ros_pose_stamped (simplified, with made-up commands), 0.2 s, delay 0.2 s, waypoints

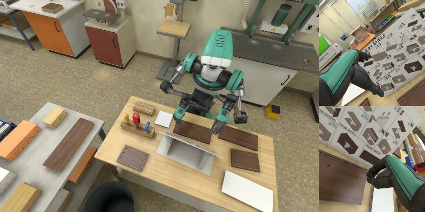R 549 -31 99, 0 0 -100, 100 2 0, 0, tips 15 41 124, 23 53 125, 6 56 126, -10 40 62, -22 39 57. L 555 219 261, 34 0 -94, -94 0 -34, 96, tips 15 12 123, 21 -106 124, 4 -106 125, -13 -107 122, -28 -104 102. Base. Camera 1233 171 1209, -52 -30 -80, -53 85 3
right_pose: {position: {x: 0.5495, y: -0.0310, z: 0.0990}, orientation: {x: -0.699, y: -0.715, z: 0.001, w: 0.001}}
right_gripper: {position: 0.0000}
right_thumb: {thumb_x: 0.0151, thumb_y: 0.0411, thumb_z: 0.1244}
right_index: {index_x: 0.0235, index_y: 0.0532, index_z: 0.1253}
right_middle: {middle_x: 0.0063, middle_y: 0.0558, middle_z: 0.1257}
right_ring: {ring_x: -0.0096, ring_y: 0.0403, ring_z: 0.0620}
right_little: {little_x: -0.0215, little_y: 0.0392, little_z: 0.0566}
left_pose: {position: {x: 0.5553, y: 0.2187, z: 0.2607}, orientation: {x: -0.697, y: 0.696, z: -0.124, w: 0.123}}
left_gripper: {position: 0.0960}
left_thumb: {thumb_x: 0.0151, thumb_y: 0.0120, thumb_z: 0.1231}
left_index: {index_x: 0.0211, index_y: -0.1057, index_z: 0.1242}
left_middle: {middle_x: 0.0040, middle_y: -0.1062, middle_z: 0.1253}
left_ring: {ring_x: -0.0125, ring_y: -0.1069, ring_z: 0.1215}
left_little: {little_x: -0.0281, little_y: -0.1044, little_z: 0.1022}
base: {forward: 0.0000, left: 0.0000, turn_left: 0.000}

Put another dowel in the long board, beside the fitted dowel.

right_pose: {position: {x: 0.5396, y: 0.0681, z: 0.0919}, orientation: {x: -0.645, y: -0.764, z: -0.001, w: 0.000}}
right_thumb: {thumb_x: 0.0154, thumb_y: 0.0455, thumb_z: 0.1235}
right_index: {index_x: 0.0237, index_y: 0.0526, index_z: 0.1256}
right_middle: {middle_x: 0.0062, middle_y: 0.0538, middle_z: 0.1254}
right_ring: {ring_x: -0.0096, ring_y: 0.0401, ring_z: 0.0627}
right_little: {little_x: -0.0213, little_y: 0.0392, little_z: 0.0566}
left_pose: {position: {x: 0.5553, y: 0.2187, z: 0.2606}, orientation: {x: -0.696, y: 0.695, z: -0.128, w: 0.126}}
base: {forward: 0.0001, left: 0.0002, turn_left: -0.001}
